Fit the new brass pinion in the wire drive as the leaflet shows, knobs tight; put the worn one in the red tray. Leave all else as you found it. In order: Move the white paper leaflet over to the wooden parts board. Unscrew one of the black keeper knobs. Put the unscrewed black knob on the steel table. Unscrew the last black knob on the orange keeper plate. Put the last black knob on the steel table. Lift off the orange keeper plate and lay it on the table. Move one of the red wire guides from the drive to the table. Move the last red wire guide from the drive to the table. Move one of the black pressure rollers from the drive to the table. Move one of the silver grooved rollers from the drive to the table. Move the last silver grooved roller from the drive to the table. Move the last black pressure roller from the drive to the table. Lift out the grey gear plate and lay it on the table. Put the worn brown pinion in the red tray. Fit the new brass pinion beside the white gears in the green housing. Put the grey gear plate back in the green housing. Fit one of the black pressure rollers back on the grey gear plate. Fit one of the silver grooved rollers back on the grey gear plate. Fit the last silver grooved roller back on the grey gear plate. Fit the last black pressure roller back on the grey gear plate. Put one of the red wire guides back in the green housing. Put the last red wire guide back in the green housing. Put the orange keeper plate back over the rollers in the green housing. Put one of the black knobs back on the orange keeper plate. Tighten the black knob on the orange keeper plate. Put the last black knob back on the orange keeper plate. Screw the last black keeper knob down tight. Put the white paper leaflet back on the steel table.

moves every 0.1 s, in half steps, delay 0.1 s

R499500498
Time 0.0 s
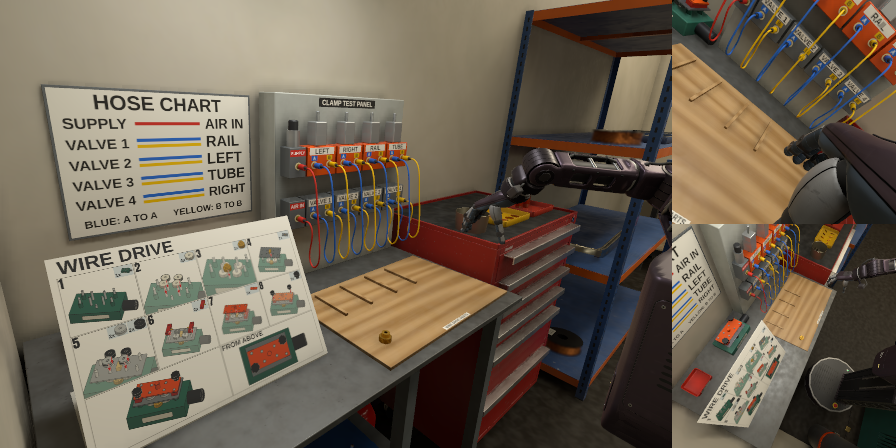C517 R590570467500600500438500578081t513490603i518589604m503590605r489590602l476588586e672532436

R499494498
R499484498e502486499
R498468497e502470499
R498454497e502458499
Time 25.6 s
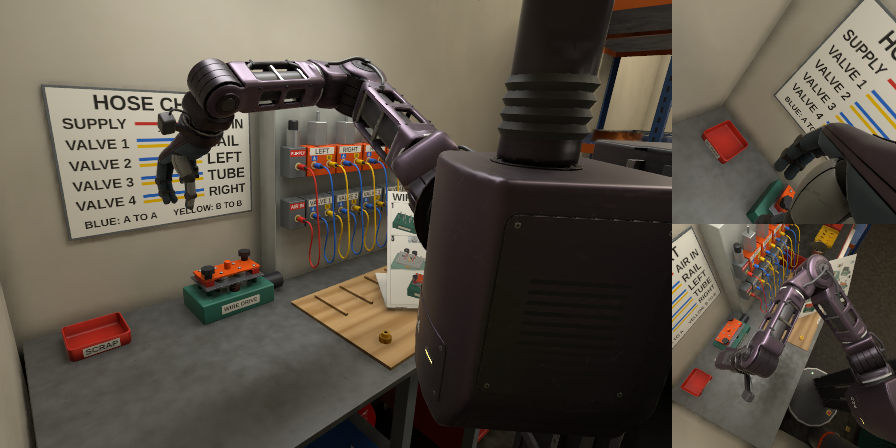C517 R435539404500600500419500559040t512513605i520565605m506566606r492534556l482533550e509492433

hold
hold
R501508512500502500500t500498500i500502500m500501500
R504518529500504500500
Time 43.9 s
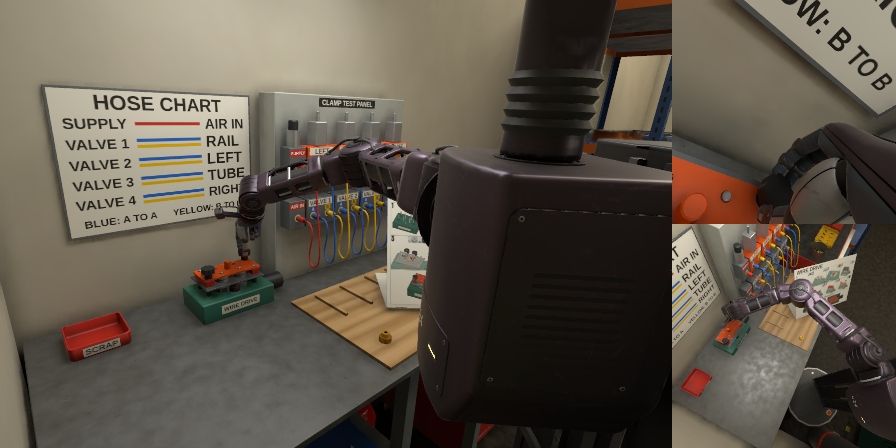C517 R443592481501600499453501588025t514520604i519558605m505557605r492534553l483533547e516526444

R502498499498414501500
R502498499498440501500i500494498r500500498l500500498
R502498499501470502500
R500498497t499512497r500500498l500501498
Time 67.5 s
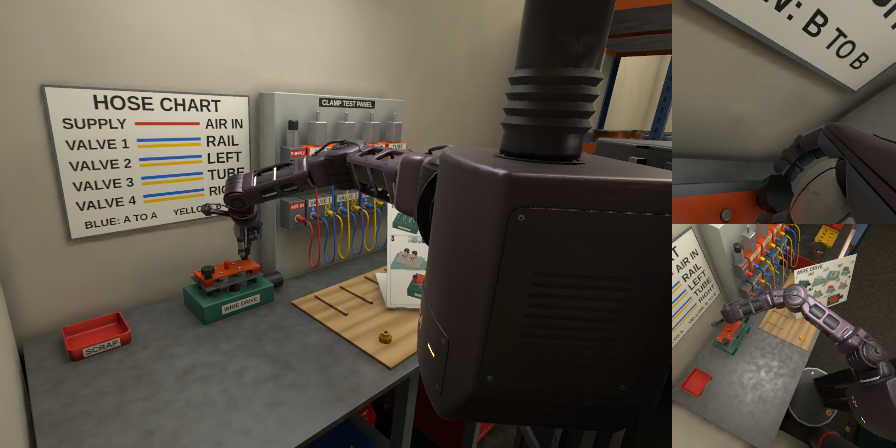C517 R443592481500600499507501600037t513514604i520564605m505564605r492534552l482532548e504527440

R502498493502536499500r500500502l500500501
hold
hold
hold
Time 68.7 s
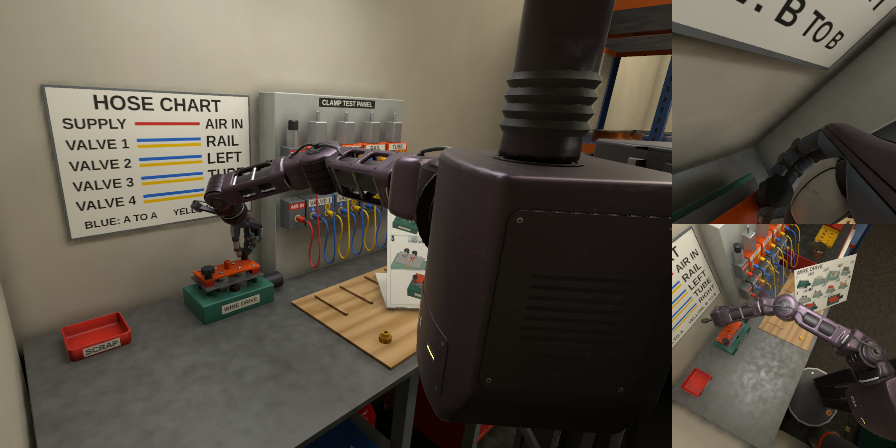C517 R443592481500600500534499594027t513519605i520558606m505558606r492534555l482532550e496528435

R503498498498416501500t500514496i499494498m500494497l501500498
R503498498498398501500t500511497m500495498r500500497
R503498498500386500500t500511497m500494498l501501498
R503498498500388500500r500500498
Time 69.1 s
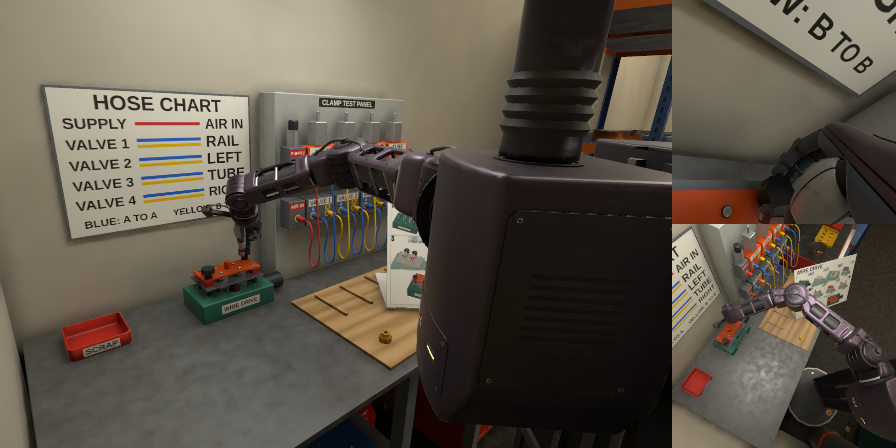C517 R443592481500600500481500598025t514521604i519558605m505558605r492534553l483532548e510527442

R502498499501398502500t499511497r500500498l500500498
R502498499498408501500r500500498l500500498e530500510
R502498499500424503500
R500496500500456503500i500494499r499500498l500500498
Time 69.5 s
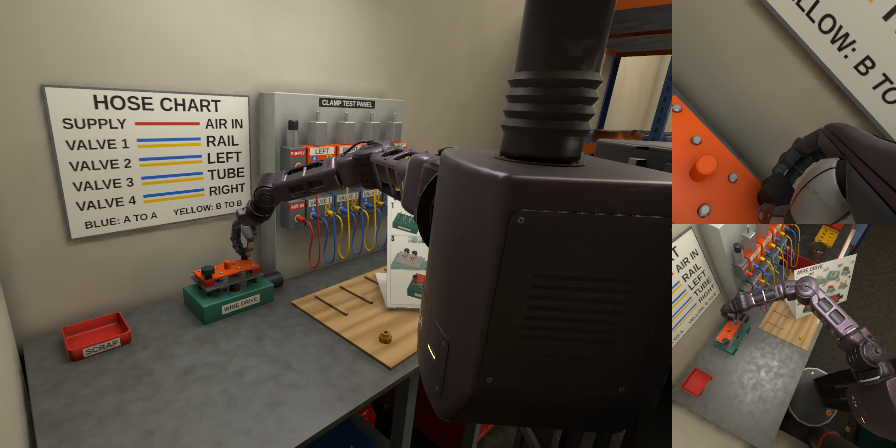C517 R443592481501600500422501562024t514521604i519558605m505558605r492534551l483533546e522527446

R500496500501484502500
hold
Rt498512497i499495499r500501498l500501499
Rt498511498i499496499m500496499r500501499
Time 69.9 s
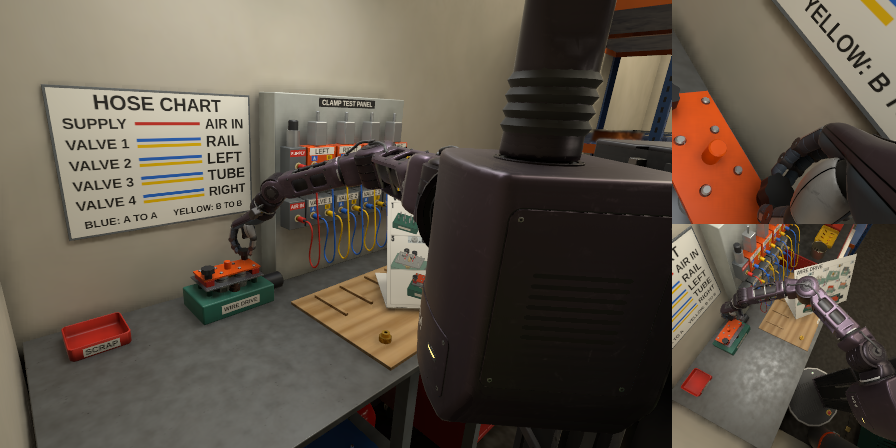C517 R443592481500600500411500546025t514520604i520557605m505558605r491534549l482533544e522528446

R500498497500504500500t499505499i500498499m500498499
R500498497500510500500t500499500i500501500m500501500r500499501l500499501
R500498497500528500500t500498500i500503500m500503500
R502498496500552500500t500496500i500505500m500504500
R500498497500580500500
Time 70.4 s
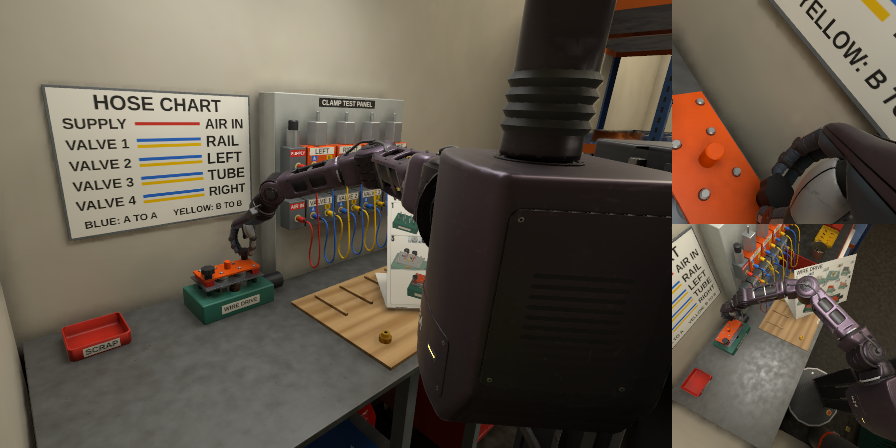C517 R443592481500600500415500553028t514518604i520559605m505559605r492534549l482533544e522527446

R500498497500602500500i500502500
R499498498500614500500i500501500m500502500r500500503l500500502
R499498498502620499500t499499500i500501500l501500503
R499500498502622499500r500499503l501499503e392502456
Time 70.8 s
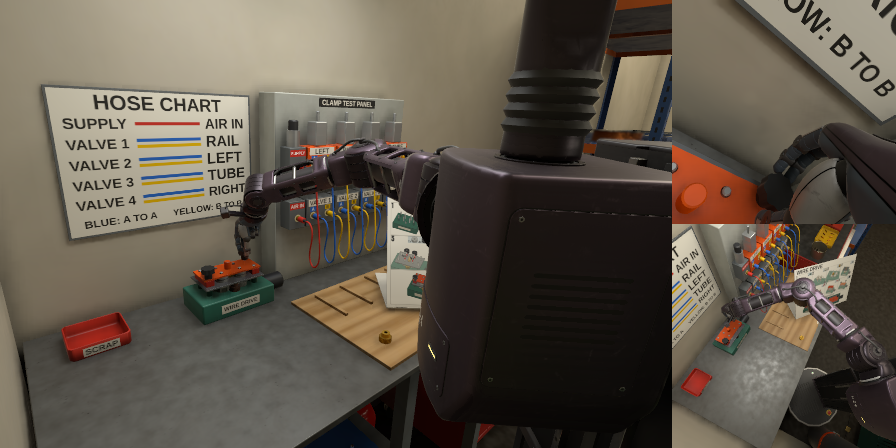C517 R443592481500600499463501593034t514516604i520563605m505562605r492533549l482533545e515527444

R500500497502618499500t499499500m500501500r500500502l500500501
R499496496502588499500r500500502l500500501
R501498492500544497500l500500501
Rr500500502
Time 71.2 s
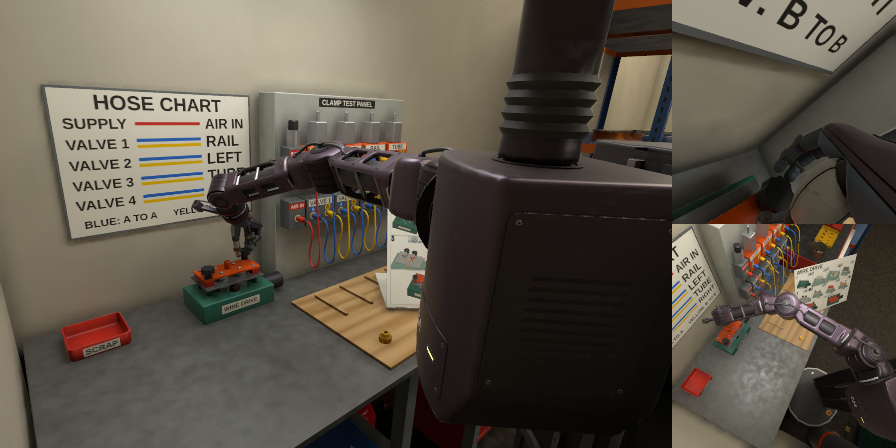C517 R442592482499600500531500595036t513515604i520563605m505564605r492533553l482532547e496529435

R505498496500502500500l500500501
Rl500500501
Rr500501501
Rt500505500i500496500m500496500l500501501
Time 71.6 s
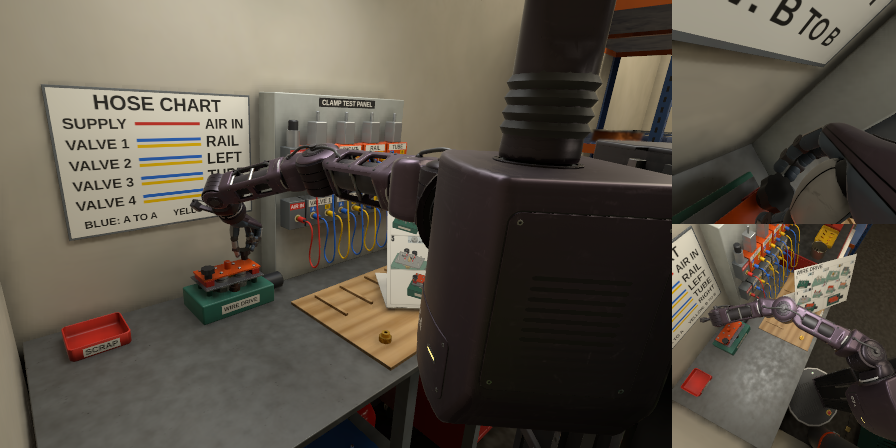C517 R443592481500600500541500591036t513515604i520563605m505564605r492533555l482532549e494529433

R502498499500498500500
Rm500496500
R503498498500496500500t500504500i500496500m500496500
R503498498500494500500t500504500m500496500
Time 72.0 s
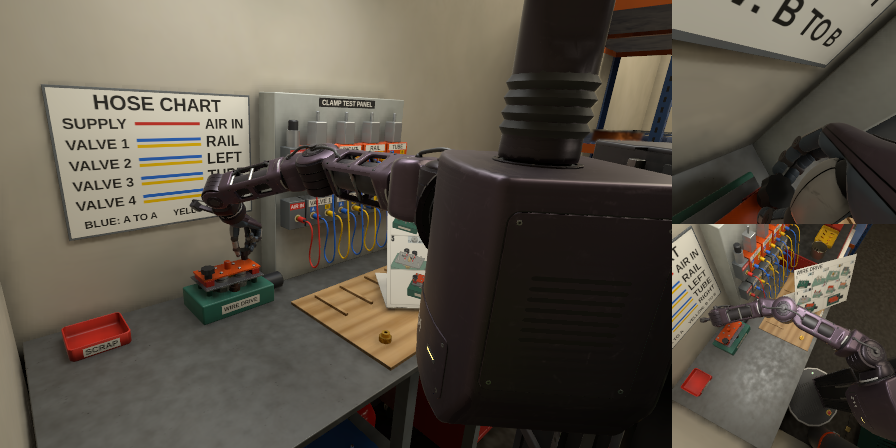C517 R442592481500600500541500591029t513519604i520560605m505560605r492534555l482533550e494529433

R503498498500488500500t500499500i500496500m500500501
R500498497500476500500t500503499i499500500m500499499
R500498497500456500500t500509498i499498500m500497499r500500498l501500499
R503498498500434500500t500514497i499496499m500494498l501500498
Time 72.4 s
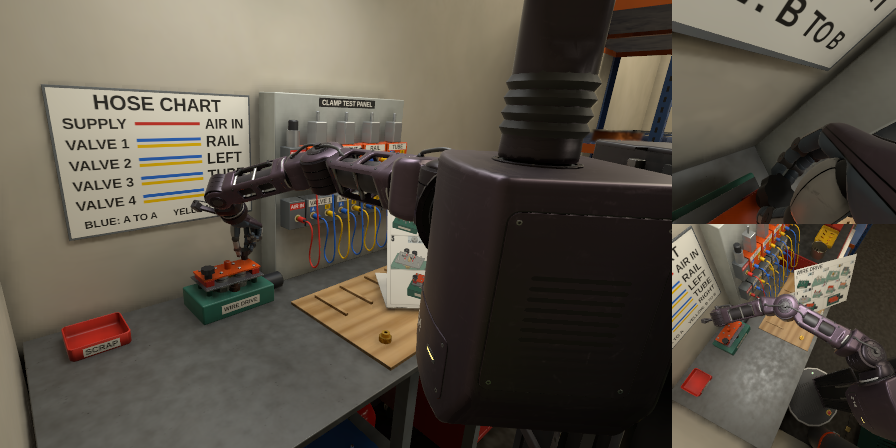C517 R443592481500600500535500594027t513519605i520558605m505559606r492534555l482533550e497529435

R503498498500412500500t500511498r500500497e582486544
R503498498500394503500t499511497i500495499l501500498
R503498498498386501500t499511497r500500498l500500498
R503498498498386501500r500500498
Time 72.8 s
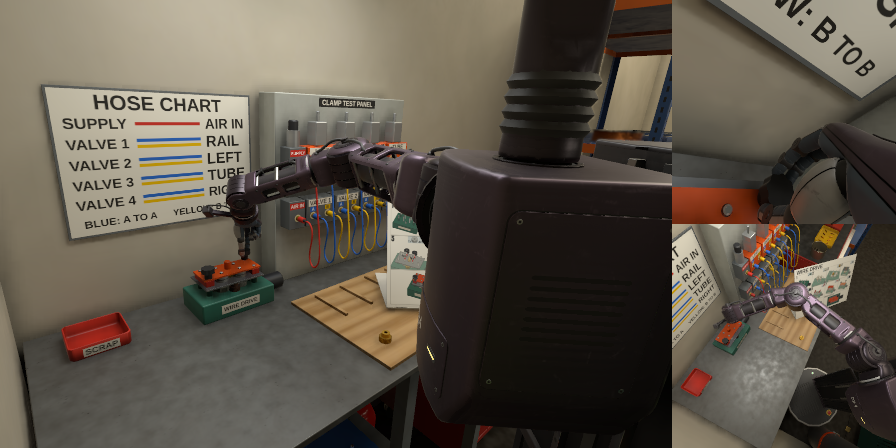C517 R442592481501600500478500598025t514521604i520558605m505559605r492534553l483533548e511526442

R502498499500400500500m500494498r500500498l500500498
R502498499500410503500
R502498499500430503500t498511497r500500498l500501498
R500498500501460502500
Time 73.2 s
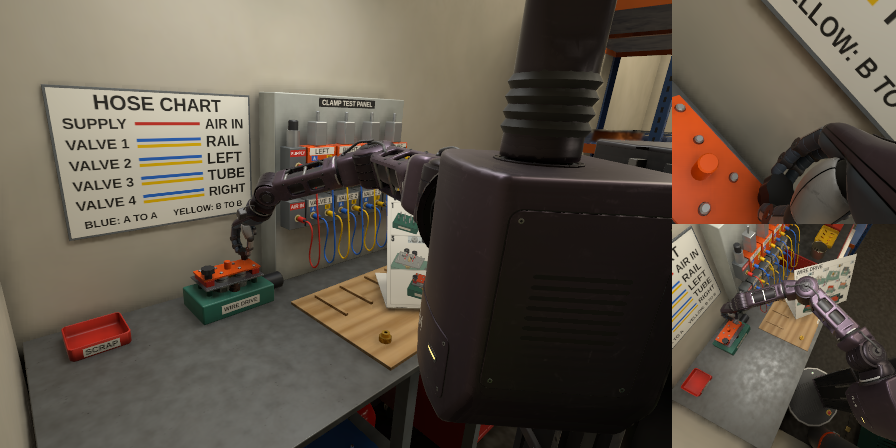C517 R443592481501600500420501560024t514521604i520558605m505559605r492534551l482533545e522528446

hold
Rr500501498l500501499
hold
Rt499509498i499497499m500496499
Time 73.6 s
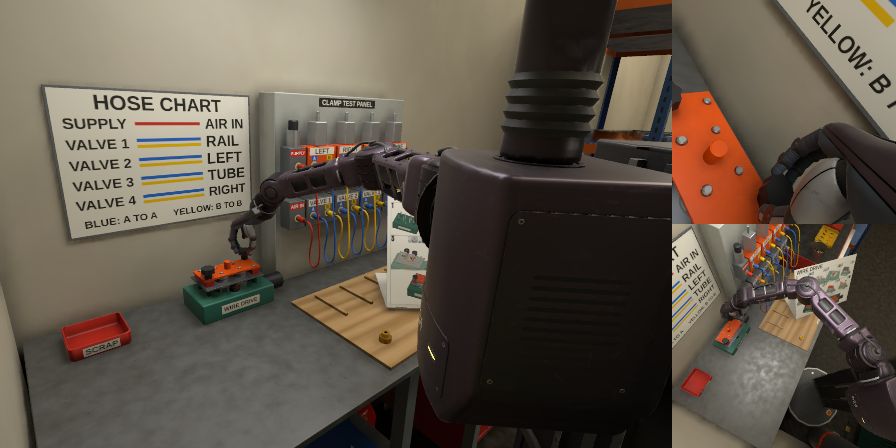C517 R443592481501600500411500545025t514521604i520557605m505558605r492534548l482535544e522528446

R502498499500506500500t499504500i500499500m500498500r500500501
R502498499500514500500t500499500i500501500m500501500l500499501
R502498499500534500500t500497500i500503500m500503500r500499501e496492501
R502500499500558500500t500496500i500505500m500505500
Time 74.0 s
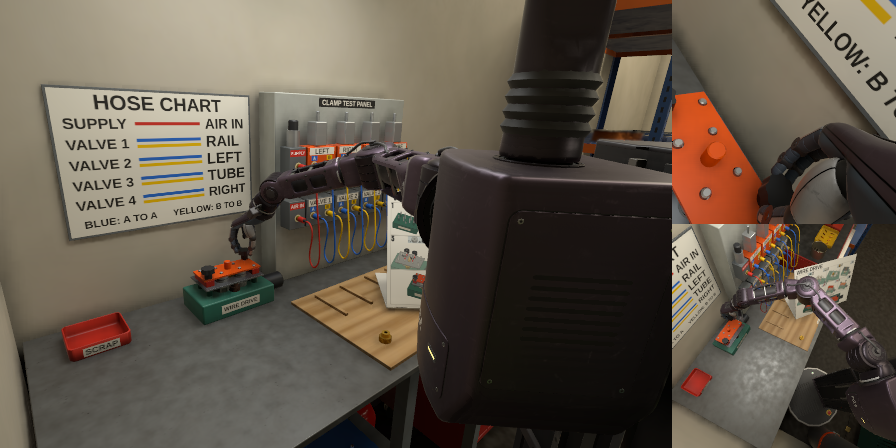C517 R443592481501600500414500551027t514519605i520558605m505560605r492534549l482534544e523528446

R500500497500584500500
R499498496500604500500i500503500r500500501l500500501
R498496497501618502500t500498500r500500503
R499498498503620500500t499499500i500501500l500500501
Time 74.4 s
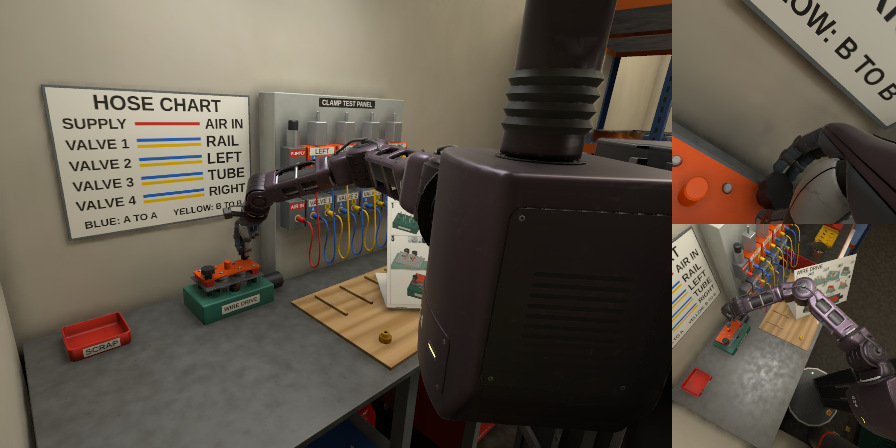C517 R443592481500600499457501590035t514516605i520563605m505564605r492534549l482534545e518527445

R499498498502620499500t499499500r500499503l500500501e390498452
R500498497500616497500t499499500r500500502l501498503
R499496496502580499500
R501500492500536500500r500500502
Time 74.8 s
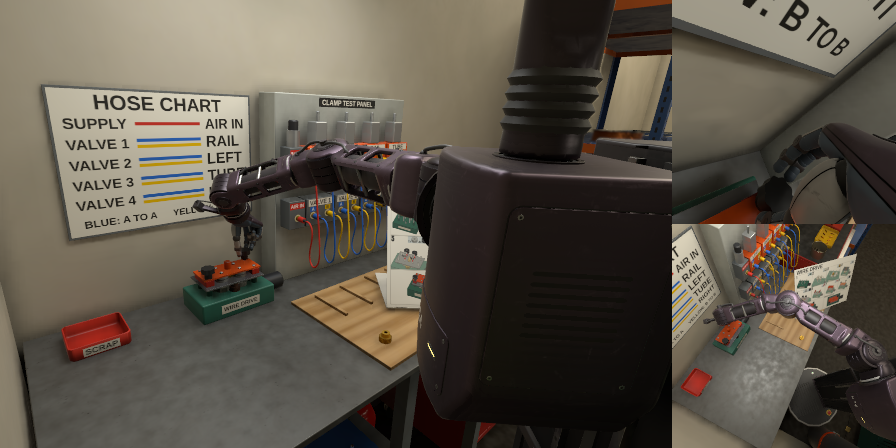C517 R442592482500600500534500594036t513515605i520564605m505564605r492533553l482533547e499527436

Rl500500502
hold
Rr500501501
Rt500505500i500495500m500495500l500501501
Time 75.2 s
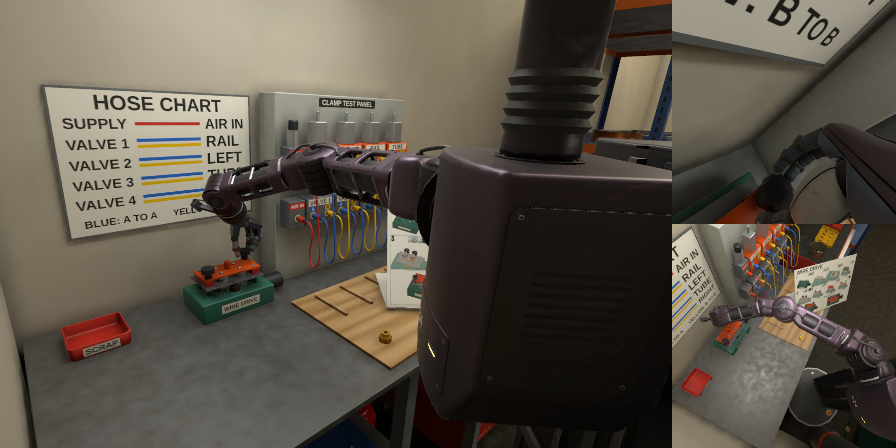C517 R443592481500600500541500591037t513515605i520564605m505564605r492533554l482532549e494529433

hold
R502498499500498500500t500505500m500495500
R503498498500496500500t500505500i500495500m500495500
R503498498500492500500i500495500m500499500
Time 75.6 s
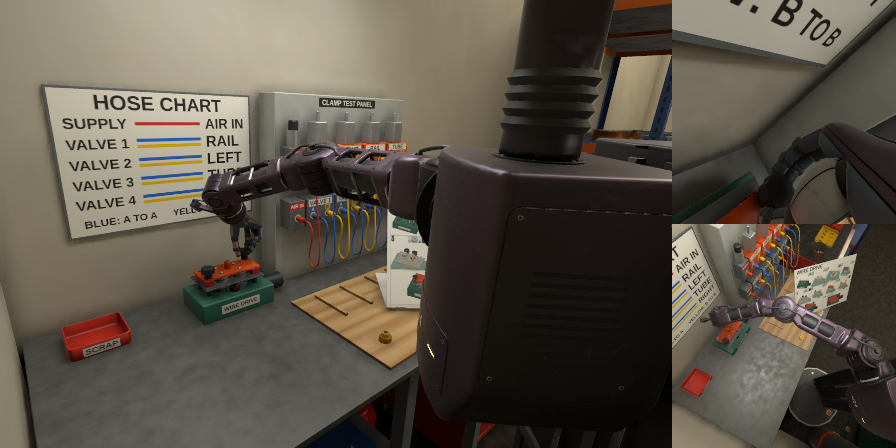C517 R443592481500600500540500591028t513519605i520559605m505560606r492534555l482533550e494529433

R502498496500486500500t500500499i500499500m500499500
R500498497500474500500t500505498i499498499m500497498
R500498497500452500500t500510498i499496499m500494498r499500498l500500498
R502498499500430500500t500514497i499493498m500493497
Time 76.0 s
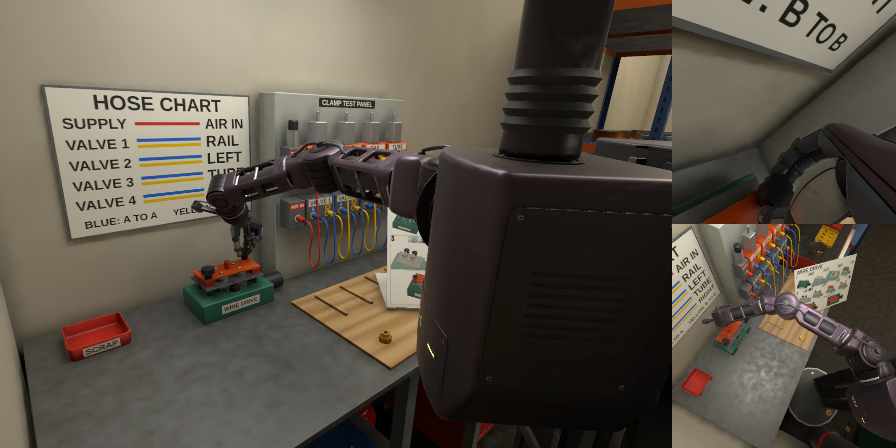C517 R443592481500600500528500596026t513520604i520558605m505559605r492534555l482533550e497528435

R503498498500408500500r500500497l501500498
R503498498500392500500m500493498l501500498
R503498498498384501500r500500498
R500498497500390503500r500500498l500500498
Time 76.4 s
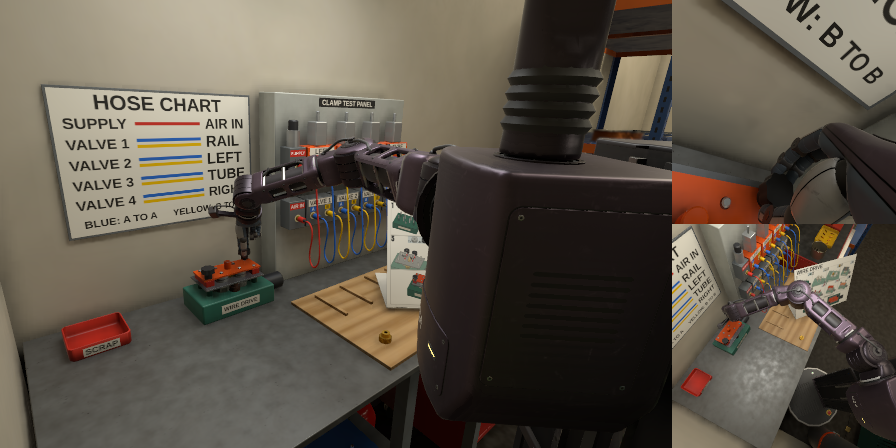C517 R443592481501600500474500597024t513521604i520557605m505558605r492534552l482533548e512526443

R500498497500402503500r500500498l500500498
R500498497500412500500
R502496499501436502500r500500498l500500498
hold
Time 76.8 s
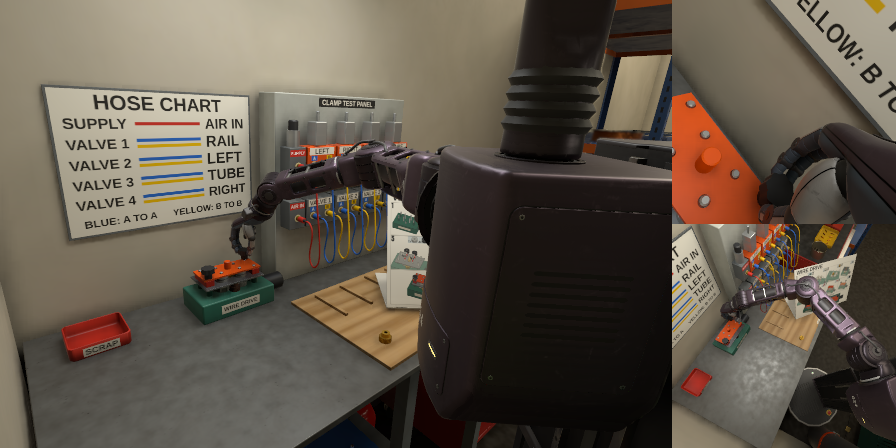C517 R443592481501600500415501553024t513521604i520557605m505558605r492534550l482533545e522528446

R500498497501490502500
R500498497500498500500r500501498l500501499
hold
hold
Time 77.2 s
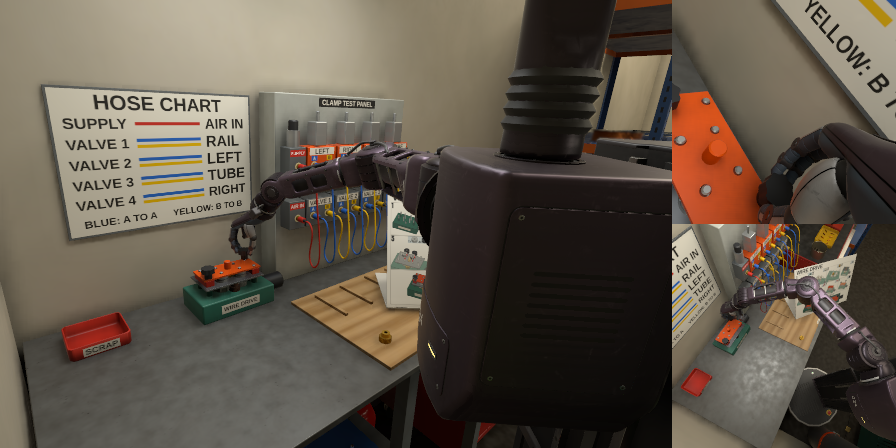C517 R443592481500600500411500545024t513521604i520557605m505558605r492534548l482534544e523528446

R500498497500506500500t499509498i499496499m500496499
R500498497500516500500t500503500i500499500m500499500
R500498497500536500500t500499500i500501500m500501500r500500501
R500498497500560500500t501497500i500504500m500503500
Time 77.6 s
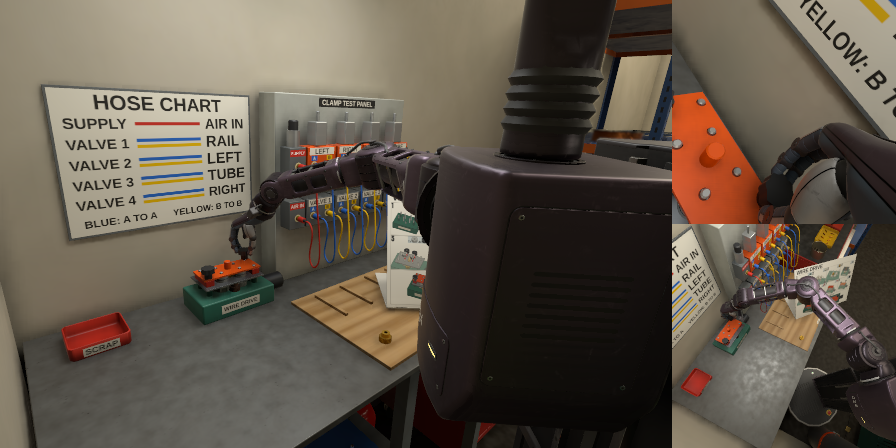C517 R443592481500600500414500552026t513520605i520558605m505558606r492535547l482534543e523528446

R500498497500586500500t501495500i500506500m500505500l500499501
R500498497500606500500t500495500i500506500m500506500r500500503l500500502
R499498498502616499500i500503500m500504500l500499502
R499498498502622499500t499499500m500501500r500499503e407500465
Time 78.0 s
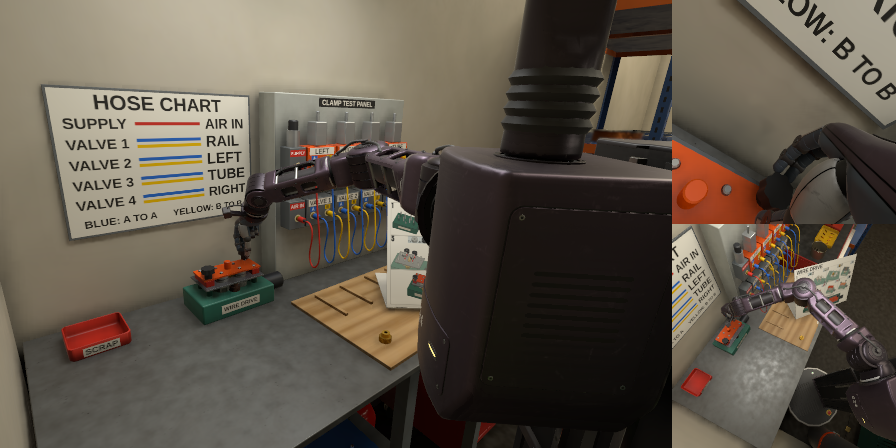C517 R443592481500600499450501586035t513516605i520563605m505563606r492535549l482534544e518528445

R500500497502620499500l500499504
R500500497502614499500r500500502e383508437
R501500494502576499500r500500502
hold
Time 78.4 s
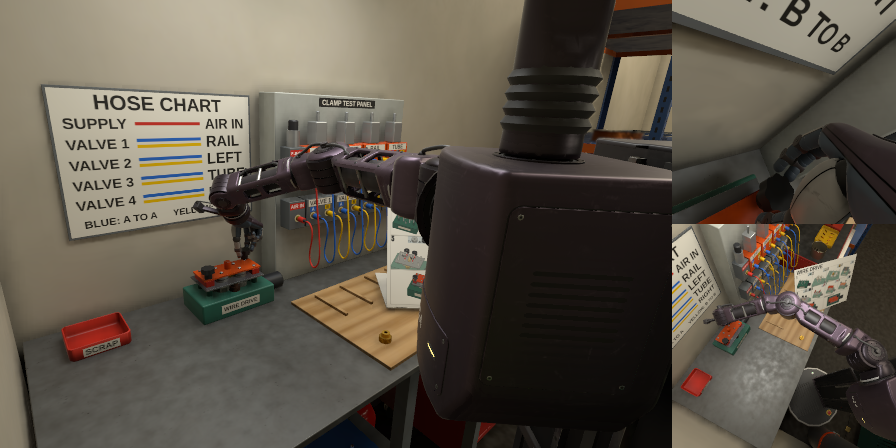C517 R443592482500600500535500594037t513515605i520564605m505564606r492534552l482533548e499529436

Rr500500502l501500501
Rr499500502
hold
Rt500505500i499495500m500494500
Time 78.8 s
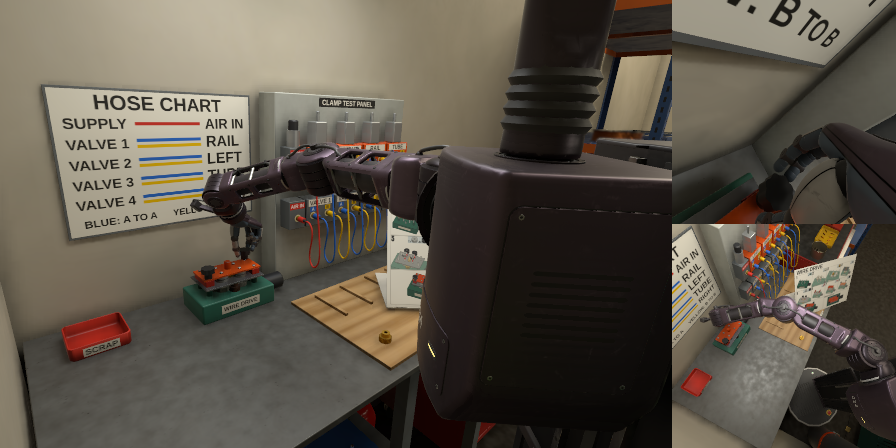C517 R443592481500600500541500591037t513515605i520564605m505564606r492534555l482533550e494529433

Rr500500501
R502498496500498500500t500505500i500495500m500494500
R503498498500496500500t500505500i500495500
R503498498500492500500m500499499
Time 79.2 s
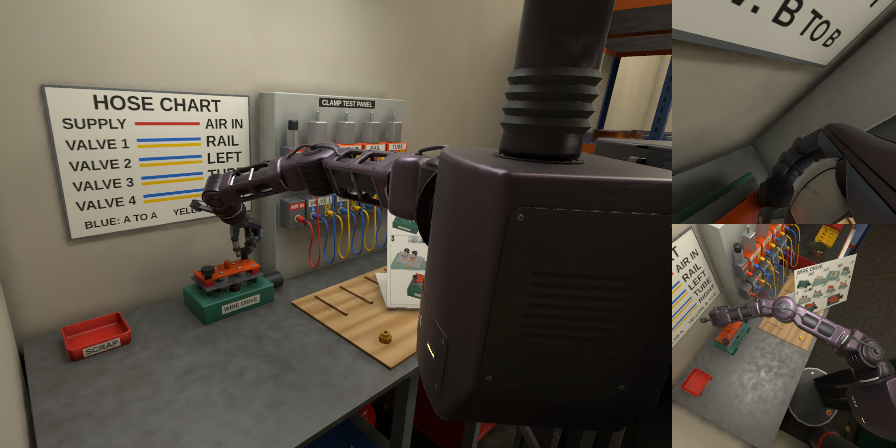C517 R443592481500600500540500592028t513519605i520559605m505559606r492534556l482533550e494529433

R500498497500486500500t500501500i500499500m500498499
R502498496500472500500t500506498i500498499m500496498r500500499
R502498496500450500500t500511497i499496499m500493498r500500497l500500498
R503498498498428501500t500510498
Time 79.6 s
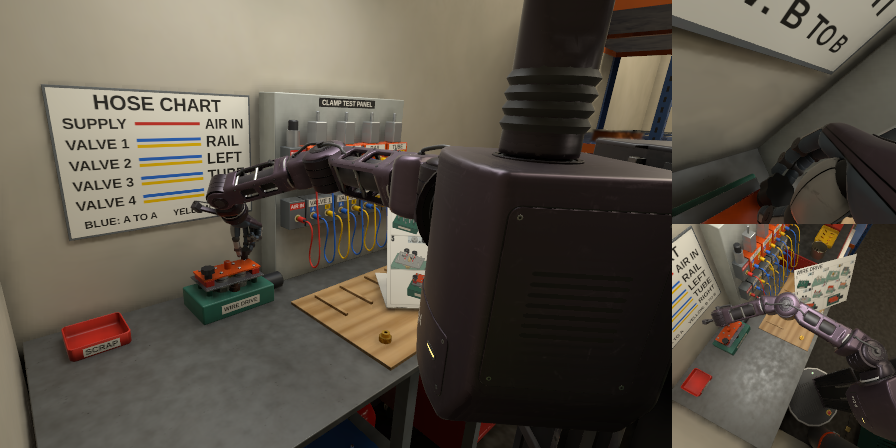C517 R442592481500600500526500596026t513520605i520559605m505559605r492534555l482533550e497528435

R503498498498406501500l501500498
R503498498498390501500i500496499r500500498l501500498
R503498498500384500500t499511497i500495499r500500498
R502498499501392502500t499512497i500494499m500493498r500500498l500500498
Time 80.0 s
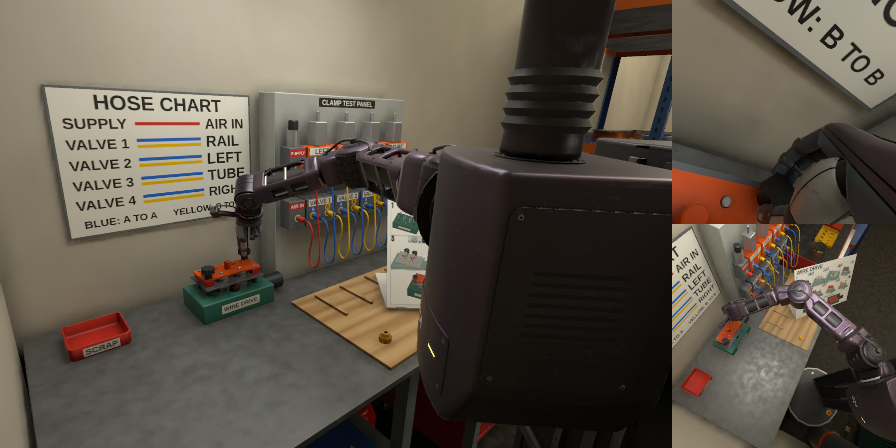C517 R443592481501600500462501593025t514520605i520558605m505558605r492534552l483533547e513527443

R502498499498404501500t499513497r500500498l500500498
R502498499498414501500r500500498
R502498499501438502500r500500498l500501498
Rr500501498e501498502
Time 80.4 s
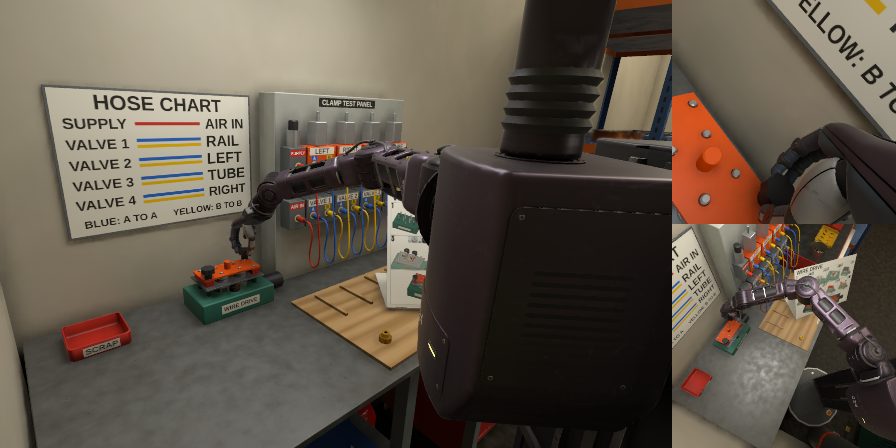C517 R443592481501600500414501552025t513521604i521557605m505558605r492533550l482533545e522528446

Rt500512497
Rt499509498i499497499m500494499l500501499
Rr500501499
Rt500506499i499498499m500496499
